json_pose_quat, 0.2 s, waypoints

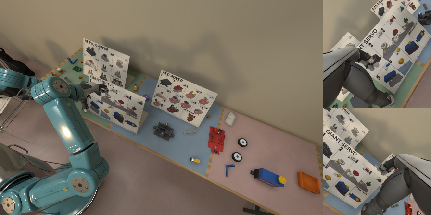R 516 -252 421, 0 0 -100, 100 0 0, 96, tips 15 -12 123, 21 106 124, 4 106 125. L 492 6 281, -5 -12 -99, -94 34 1, 75, tips 15 -4 125, 21 -93 126, 4 -94 125. Base. Camera 333 -629 949, 49 17 -86, 46 -89 9
{"right": {"position": [0.516, -0.252, 0.421], "rotation": [0.000, -0.707, -0.707, 0.000], "gripper": 0.096, "thumb": [0.015, -0.012, 0.123], "index": [0.021, 0.106, 0.124], "middle": [0.004, 0.106, 0.125]}, "left": {"position": [0.492, 0.006, 0.281], "rotation": [0.056, 0.573, -0.817, 0.036], "gripper": 0.075, "thumb": [0.015, -0.004, 0.125], "index": [0.021, -0.093, 0.126], "middle": [0.004, -0.094, 0.125]}, "base": [0.000, 0.000, 0.000]}

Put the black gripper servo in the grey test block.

{"left": {"position": [0.509, 0.017, 0.234], "rotation": [0.036, 0.636, -0.770, 0.031], "gripper": 0.061, "thumb": [0.015, -0.008, 0.125], "index": [0.021, -0.083, 0.126], "middle": [0.004, -0.082, 0.125]}}
